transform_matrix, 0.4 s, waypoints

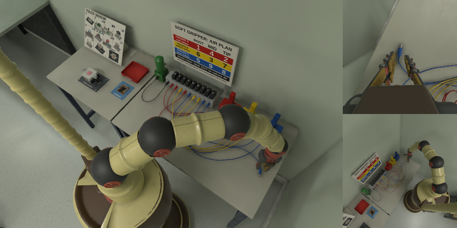R 650 -247 894, 0 0 -100, -79 61 0, 27. Base. Camera 109 -364 2135, 24 47 -85, 81 -57 -9
matrix: -0.611 -0.792 -0.004 0.650 -0.792 0.611 -0.002 -0.247 0.004 0.002 -1.000 0.894; gripper: 0.027
base: 0.000 0.000 0.000

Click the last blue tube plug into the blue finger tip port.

matrix: -0.770 -0.638 -0.005 0.654 -0.638 0.770 0.003 -0.248 0.002 0.005 -1.000 0.870
